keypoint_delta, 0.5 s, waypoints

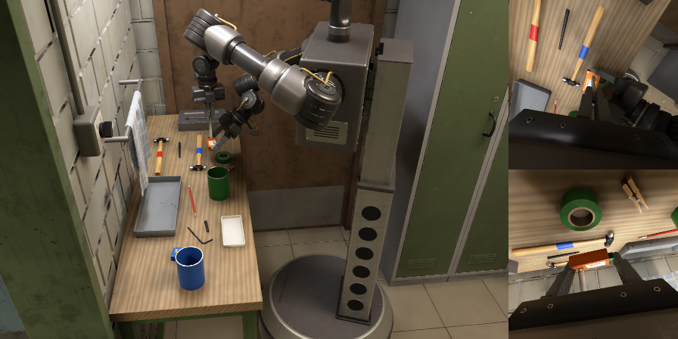R -161 886 1485, -71 68 -18, 25 0 -97, 69. L -169 791 1506, 0 100 0, 96 0 29, 6. Base. Camera 971, 0 56 83, 100 1 0

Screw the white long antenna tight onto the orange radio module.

R499500498504501492497500511 L501500500492499483507499518 B500500500
